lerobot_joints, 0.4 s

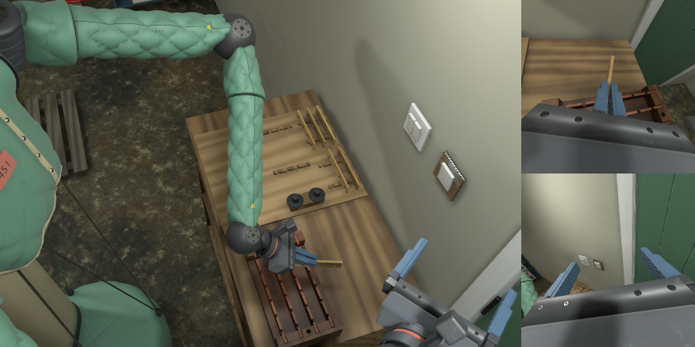R joints 44 32 -3 104 -100 66 -25, 879 -308 691, 65 75 -12, 76 -65 7, 110. L joints 73 25 -115 106 6 -75 -70, 755 -20 129, 82 -5 -58, -6 -100 0, 4. Torso joints 890. Camera 612 -566 1285, 1 58 -81, 100 -2 0
{"right_j1.pos": 44.5, "right_j2.pos": 32.5, "right_j3.pos": -3.3, "right_j4.pos": 104.0, "right_j5.pos": -99.7, "right_j6.pos": 65.7, "right_j7.pos": -24.6, "right_grip.pos": 100, "left_j1.pos": 73.3, "left_j2.pos": 24.7, "left_j3.pos": -115.1, "left_j4.pos": 106.4, "left_j5.pos": 5.5, "left_j6.pos": -74.5, "left_j7.pos": -70.2, "left_grip.pos": 4, "t1.pos": 889.9}

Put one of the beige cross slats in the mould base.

{"right_j1.pos": 44.5, "right_j2.pos": 32.4, "right_j3.pos": -3.4, "right_j4.pos": 104.2, "right_j5.pos": -99.8, "right_j6.pos": 65.6, "right_j7.pos": -24.6, "right_grip.pos": 100, "left_j1.pos": 68.0, "left_j2.pos": 12.9, "left_j3.pos": -109.4, "left_j4.pos": 99.4, "left_j5.pos": 11.7, "left_j6.pos": -93.5, "left_j7.pos": -64.0, "left_grip.pos": 0, "t1.pos": 890.3}
